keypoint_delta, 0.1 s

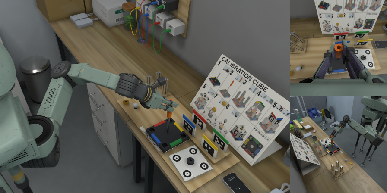R 108 770 782, 67 67 33, 45 -2 -89, 18. Base. Camera 985, 1 68 73, 100 -1 0

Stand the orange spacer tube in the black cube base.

R500536500504500492496500508
